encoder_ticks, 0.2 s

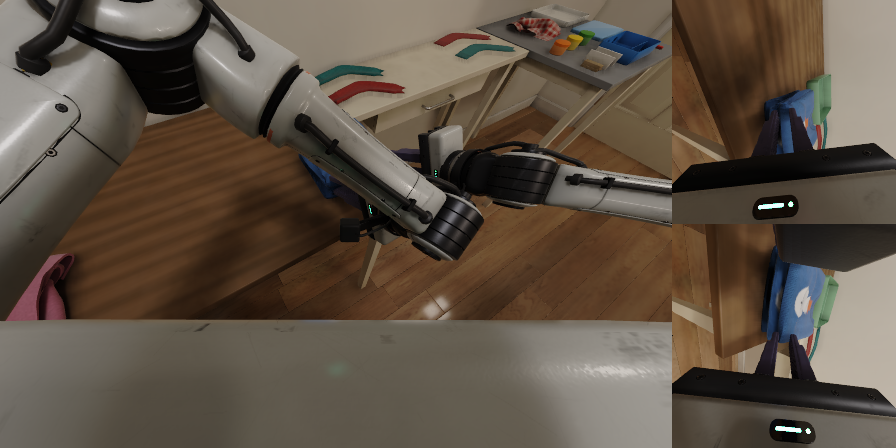R joints 75 61 -92 129 27 -44 -28, 523 -120 68, 72 43 -54, 47 28 84, 20. L joints 106 -17 -116 99 68 -106 55, 453 -6 70, 72 44 -54, 46 28 84, 20. Torso joints 268. Base. Head 0 58. Camera 139 0 422, 52 0 -85, 0 -100 0
2906,2741,1004,3514,2355,1550,1728,20,3248,1854,734,3172,2822,845,2677,20,268,0,0,2048,2049,2712

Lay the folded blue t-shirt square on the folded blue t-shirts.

2943,2759,997,3529,2424,1541,1691,20,3267,1862,759,3189,2849,846,2677,20,267,0,0,2048,2049,2711
